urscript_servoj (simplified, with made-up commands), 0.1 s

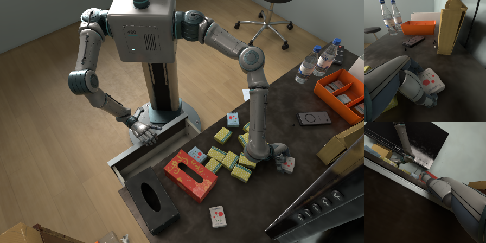R joints 84 -2 11 103 -85 111 -48, 391 46 520, 41 66 -63, 50 42 76, 0, tips 65 96 79, 22 70 106, 5 73 112, -12 68 107, -31 69 95. L joints 85 59 60 63 29 101 -34, 503 630 593, 30 49 -82, 86 -51 2, 38, tips 17 -8 122, 15 -85 122, 6 -36 87, -9 -31 78, -19 -32 70. Torso joints 589. Camera 958 256 1555, -55 -7 -83, -8 100 -3
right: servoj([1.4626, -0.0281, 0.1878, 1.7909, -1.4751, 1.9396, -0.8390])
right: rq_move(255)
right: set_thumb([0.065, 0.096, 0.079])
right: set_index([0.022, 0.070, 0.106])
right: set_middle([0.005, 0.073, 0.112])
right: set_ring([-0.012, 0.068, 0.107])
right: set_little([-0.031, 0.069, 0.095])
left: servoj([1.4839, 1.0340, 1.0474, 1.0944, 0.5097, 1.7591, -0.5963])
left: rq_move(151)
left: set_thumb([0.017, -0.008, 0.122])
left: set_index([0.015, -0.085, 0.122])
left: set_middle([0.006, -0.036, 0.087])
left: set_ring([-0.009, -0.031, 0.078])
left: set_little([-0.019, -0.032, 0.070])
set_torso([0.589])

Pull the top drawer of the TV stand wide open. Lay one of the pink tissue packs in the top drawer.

right: servoj([1.4050, 0.0755, 0.1472, 1.8828, -1.6706, 2.0910, -1.0096])
right: set_index([0.023, 0.071, 0.105])
right: set_little([-0.030, 0.060, 0.092])
left: servoj([1.4851, 1.0326, 1.0439, 1.0933, 0.5083, 1.7642, -0.6004])
left: rq_move(209)
left: set_thumb([0.015, -0.015, 0.122])
left: set_index([0.015, -0.069, 0.123])
left: set_middle([0.006, -0.037, 0.087])
left: set_little([-0.018, -0.032, 0.071])
